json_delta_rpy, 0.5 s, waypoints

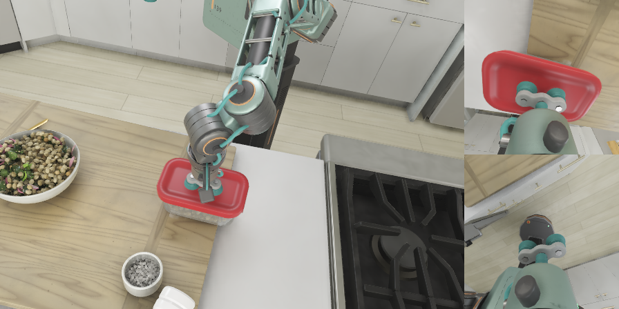R 457 -11 277, 2 2 -100, 43 -90 -1, 40. L 620 425 98, -11 -7 -99, 56 -83 0, 0. Camera 977 749 721, -55 -41 -73, -71 69 14

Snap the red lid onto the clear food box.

{"right": {"position": {"x": -0.1, "y": -0.2, "z": 0.0}}, "left": {"position": {"x": -4.5, "y": -3.7, "z": -7.5}, "rotation": {"roll": 1.1, "pitch": -3.0, "yaw": -0.5}}}
